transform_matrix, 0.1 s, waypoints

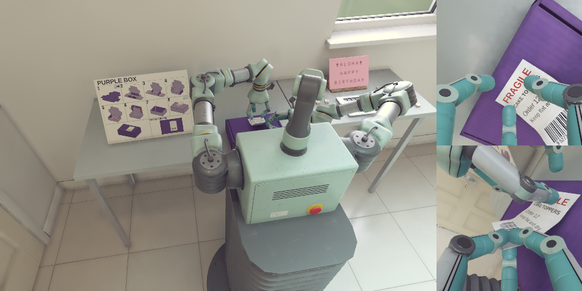R 451 -96 920, 22 95 -20, 4 -21 -98, 0, tips 0 -7 145, 6 3 146, -7 4 146. L 534 -61 906, 5 0 -100, -47 -88 -3, 40, tips 0 28 147, 24 -14 147, -24 -14 147. Base. Camera -428 261 1724, 69 -10 -72, -16 -99 -2
right matrix: 0.975 0.040 0.219 0.451 -0.206 -0.215 0.955 -0.096 0.085 -0.976 -0.201 0.920; gripper: 0.000; thumb: 0.000 -0.007 0.145; index: 0.006 0.003 0.146; middle: -0.007 0.004 0.146
left matrix: 0.879 -0.474 0.051 0.534 -0.475 -0.880 0.002 -0.061 0.044 -0.026 -0.999 0.906; gripper: 0.040; thumb: 0.000 0.028 0.147; index: 0.024 -0.014 0.147; middle: -0.024 -0.014 0.147
base: 0.000 0.000 0.000

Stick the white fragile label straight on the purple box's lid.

right matrix: 0.975 0.041 0.219 0.451 -0.206 -0.216 0.955 -0.096 0.086 -0.976 -0.202 0.920; thumb: 0.000 -0.001 0.142; index: -0.004 -0.001 0.140; middle: 0.004 -0.003 0.139
left matrix: 0.878 -0.475 0.057 0.534 -0.475 -0.880 -0.002 -0.061 0.051 -0.025 -0.998 0.907
base: 0.000 0.000 -0.001
